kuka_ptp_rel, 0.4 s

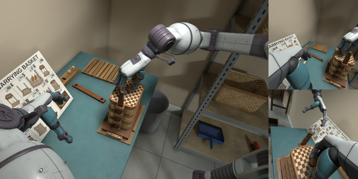R joints 58 51 -50 123 56 -71 20, 596 -128 228, 0 -1 -100, 77 64 0, 26, tips 20 35 153, 34 82 155, 8 80 154. L joints 75 39 -58 73 110 -75 -17, 742 133 256, -47 -35 -81, -61 79 0, 119, tips 21 26 145, 30 -142 146, 5 -143 148. Torso joints 543. Base. Camera 487 456 795, 10 -71 -69, -95 -28 15

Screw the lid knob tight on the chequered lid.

R: PTP_REL {A1 2.22, A2 -0.07, A3 -0.80, A4 -4.54, A5 13.27, A6 1.78, A7 -21.13}
R: GRIP(25.7)
L: PTP_REL {A1 -0.02, A2 0.12, A3 0.01, A4 0.30, A5 -0.03, A6 0.08, A7 0.15}
